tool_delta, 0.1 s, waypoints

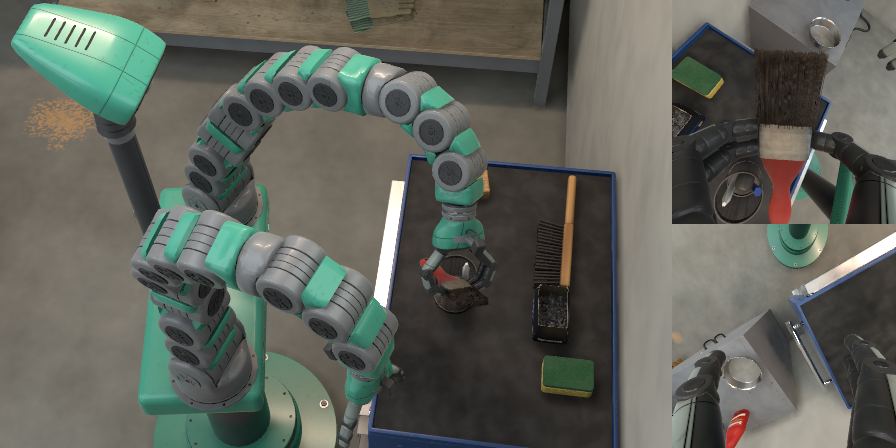R -24 1476 681, 0 100 0, 57 0 82, 126, tips 0 -75 146, 12 74 147, -12 74 147. L 138 1489 905, -2 83 -55, -94 -21 -28, 45, tips 0 32 130, 12 -30 131, -12 -30 131. Camera 2661, -4 81 58, 100 5 0

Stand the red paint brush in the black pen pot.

R499500500500500500500 L478487421485542518485t500485494i500513496m500513495
